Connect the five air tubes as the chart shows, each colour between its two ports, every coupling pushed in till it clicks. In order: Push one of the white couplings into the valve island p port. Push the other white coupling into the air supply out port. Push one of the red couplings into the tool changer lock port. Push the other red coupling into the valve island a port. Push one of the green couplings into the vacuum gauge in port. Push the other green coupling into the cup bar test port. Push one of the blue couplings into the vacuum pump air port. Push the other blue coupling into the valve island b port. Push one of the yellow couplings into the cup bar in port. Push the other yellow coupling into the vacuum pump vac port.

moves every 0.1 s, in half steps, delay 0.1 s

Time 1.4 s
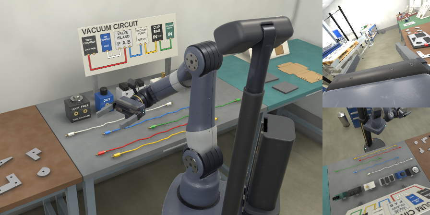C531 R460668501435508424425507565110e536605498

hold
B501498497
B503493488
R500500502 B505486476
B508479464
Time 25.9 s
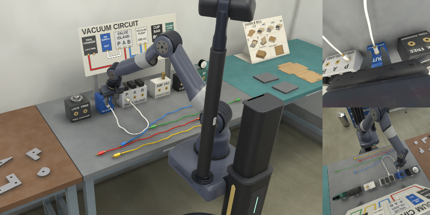C531 R441732639478593529420500441032e513628588

R505482414500452502500
R500494412500446502500
R498500410500444502500
R498502408500444502500
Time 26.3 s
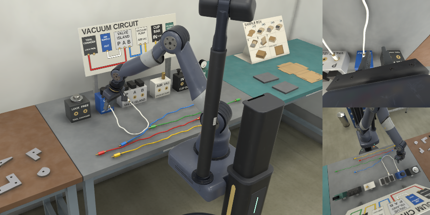C531 R442729620468593520448500415034e519620580

R500502410500444502500
R500502410500444502500
R500502410500444502500
R500502408498442502500
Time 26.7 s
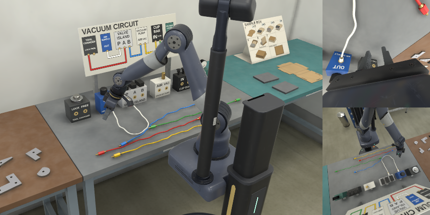C531 R441729600462592505487501401034e522617575

R500506404498442500500
R502510406500446500500
R504518404498448502500
R504522408498454502500
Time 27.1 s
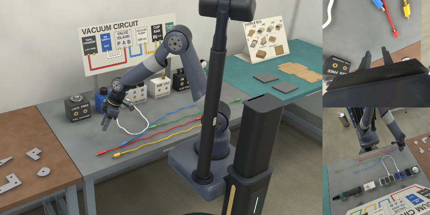C531 R441731579463592489529501404034e522616570

R505528418498462502500
R505528436498474500500
R504522460498484500500
R503512478500492502500
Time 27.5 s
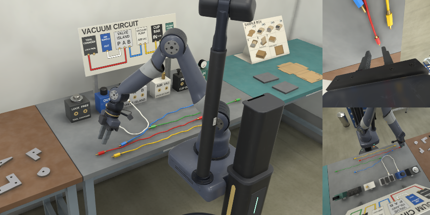C531 R442738562467592479552500415034e517618566

R504506488500496500500
hold
hold
hold
hold
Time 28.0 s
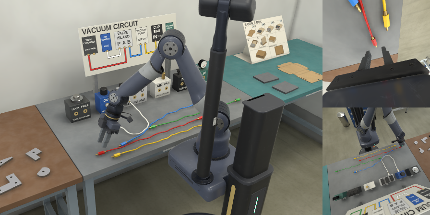C531 R442739560467592478555500416034e516619565

hold
R500500500
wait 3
R502506500
R500514500
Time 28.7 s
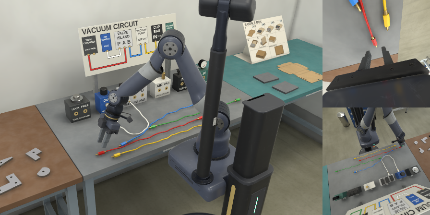C531 R442739560467592478554500416034e515619565

R498526500
R498536500
R500542500
R500538500
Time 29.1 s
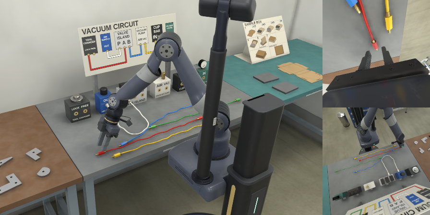C531 R441745560467592478554500416034e511622565

R500528502
R502516500
R502506500
hold
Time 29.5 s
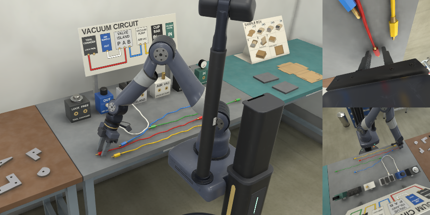C531 R441752560467592478554500416034e507626566

hold
R502498500500500502466
hold
hold
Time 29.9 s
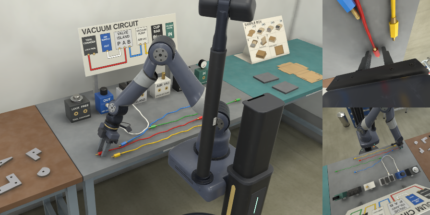C531 R441752560467592478554500416033e507626566

hold
hold
hold
R502496502
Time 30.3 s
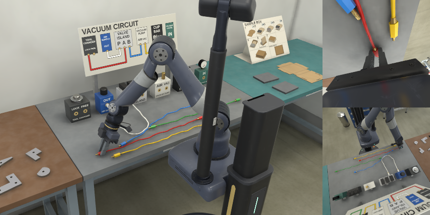C531 R441752560466592478554500416015e507626566

R502482502
R502464502500502500500
R498436508500510500500
R492418512500518500500
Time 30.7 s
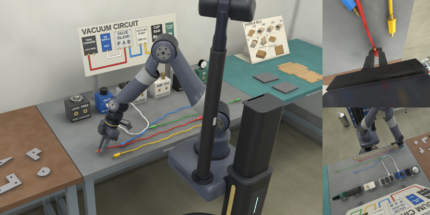C531 R441746560466592479553500415015e509624566

R492430512500516500500
R496452508500512498500
R498476504
R500490502
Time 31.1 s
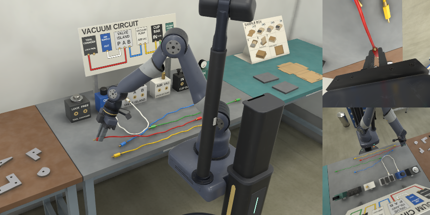C531 R439733563464592483543500410015e518617564

hold
hold
R496500506500506502500
R491498514500514502500
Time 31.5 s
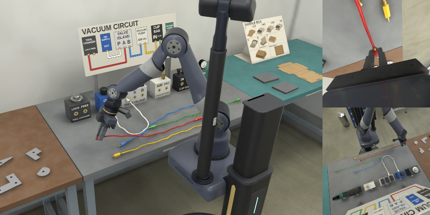C531 R439733563464592483543500410015e519617564

R479498531500528500500
R468496545500544500500
R460496556500554500500
R458496562502558500500
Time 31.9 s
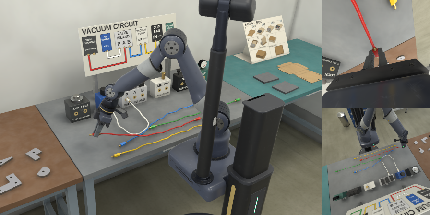C531 R433732570461592492518500402015e517618565

R459496564502560500500
R459494564500560500500
R458494562500560500500
R459494564500562500500
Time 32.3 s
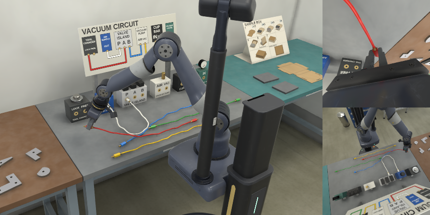C531 R423732584462592510475500403015e511622567

R459498564502562500500
R459502564502560502500
R459510564500554502500
R460518562500544500500
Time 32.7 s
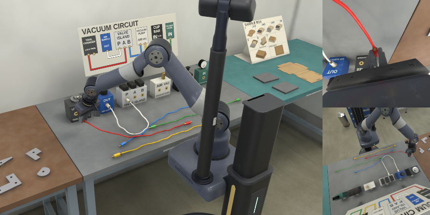C531 R413732598470592526435500424015e503630569

R466526553500534500500
R472528545500526502500
R479520533502516502500
R489512520502508500500
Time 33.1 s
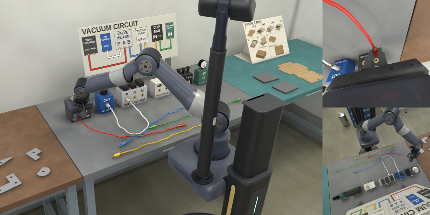C531 R406738610477592532418500442015e493642573

R494506510500504500500
hold
hold
R502498498
hold
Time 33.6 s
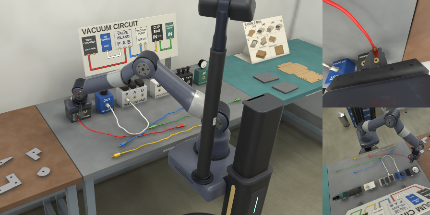C531 R404740612478592533417500445015e491646575

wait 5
R504498498
hold
hold
hold
